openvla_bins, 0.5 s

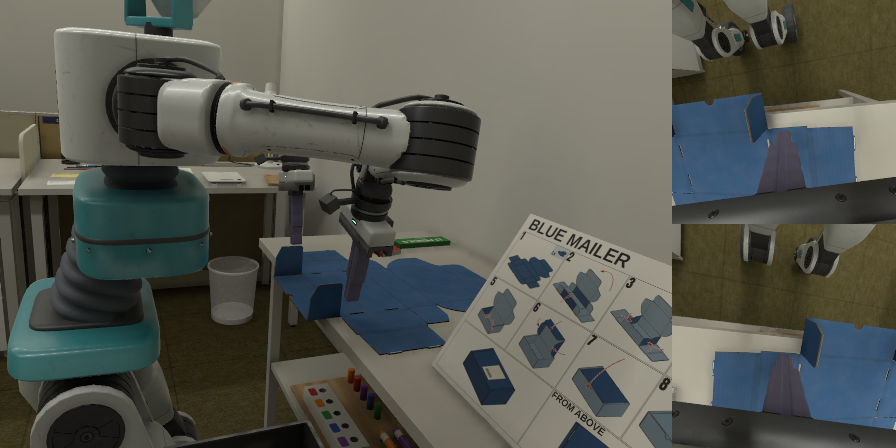R 30 129 953, -16 88 45, -36 -47 80, 0. L -97 37 1243, 1 100 7, -40 -6 92, 0. Base. Camera 447, 8 -96 -27

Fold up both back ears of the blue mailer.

211 138 144 92 129 112 0 195 127 180 164 127 143 0 128 128 128
